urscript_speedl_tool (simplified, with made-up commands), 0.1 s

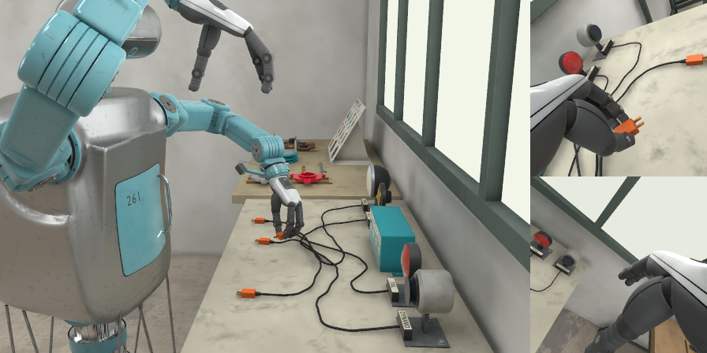R -55 55 825, 0 100 0, 97 0 -23, 96, tips 15 -12 123, 21 106 124, 4 106 125. L 38 451 1238, -11 99 -9, -65 -1 76, 14, tips 14 -32 125, 21 -60 126, 4 -62 125. Base. Camera 533, 0 24 97, 100 2 0

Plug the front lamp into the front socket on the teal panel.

right: speedl(in_tool([0.000, 0.000, 0.000, 0.00, 0.00, 0.00]), a=5)
right: rq_move(0)
right: set_thumb([0.000, 0.000, 0.000])
right: set_index([0.000, 0.000, 0.000])
right: set_middle([0.000, 0.000, 0.000])
left: speedl(in_tool([-0.071, -0.065, -0.017, 0.20, 0.01, -1.66]), a=5)
left: rq_move(254)
left: set_thumb([0.000, 0.000, 0.000])
left: set_index([0.000, 0.000, 0.000])
left: set_middle([0.000, 0.000, 0.000])
set_base([0.000, 0.000, 0.00])
